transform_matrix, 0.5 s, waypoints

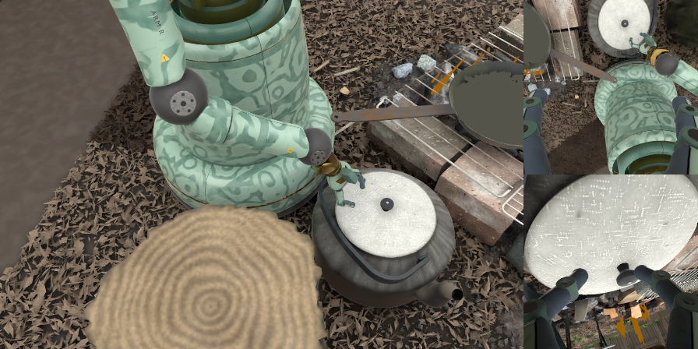R 380 69 229, 32 41 -85, -44 86 25, 32, tips 0 -21 96, 0 22 97. L 384 167 672, 0 0 -100, 0 -100 0, 83, tips 0 50 96, 0 -49 97. Camera 717 -276 977, -53 23 -82, 50 86 -8
right matrix: -0.840 -0.438 0.319 0.380 -0.292 0.862 0.414 0.069 -0.456 0.255 -0.853 0.229; gripper: 0.032; thumb: 0.000 -0.021 0.096; index: 0.000 0.022 0.097
left matrix: 1.000 0.001 -0.002 0.384 0.001 -1.000 -0.001 0.167 -0.002 0.001 -1.000 0.672; gripper: 0.083; thumb: 0.000 0.050 0.096; index: 0.000 -0.049 0.097

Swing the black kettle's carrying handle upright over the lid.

right matrix: -0.982 0.011 0.190 0.331 0.103 0.869 0.484 0.009 -0.160 0.495 -0.854 0.203; index: 0.000 0.022 0.096
left matrix: 1.000 0.001 -0.001 0.384 0.001 -1.000 0.000 0.167 -0.001 0.000 -1.000 0.672
